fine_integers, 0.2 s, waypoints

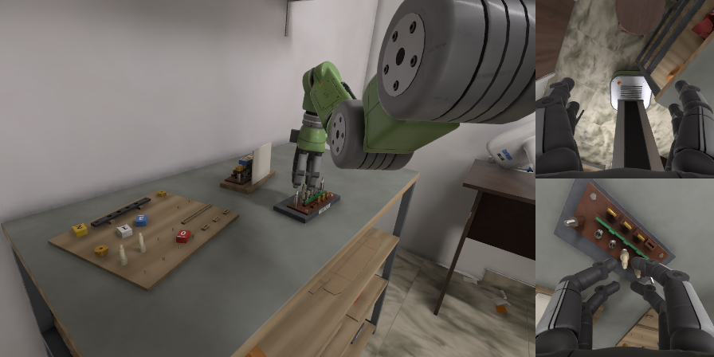R 195 -600 73, 8 2 -100, -17 99 1, 16, tips 18 -16 147, 18 16 147, -18 15 146, -18 -15 146. L 452 79 190, 0 0 -100, 0 -100 0, 126, tips 18 74 147, 18 -74 147, -18 -74 147, -18 74 147. Base. Camera 190 102 357, 13 -92 -37, -99 -16 6
19515,-60031,7327,-2605,30446,191,1623,1829,-1609,14663,1842,1614,14688,-1842,1535,14599,-1842,-1504,14623,45203,7856,19031,-31408,-7,24,12610,1842,7401,14657,1842,-7408,14653,-1842,-7408,14653,-1842,7408,14653,0,0,0

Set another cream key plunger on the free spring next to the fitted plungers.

19898,-59970,9166,-2607,30446,189,1649,1828,-1599,14659,1842,1695,14701,-1842,1604,14698,-1842,-1551,14622,45195,7858,19034,-31418,-7,8,12610,1842,7401,14657,1842,-7408,14653,-1842,-7408,14653,-1842,7408,14653,7,2,4
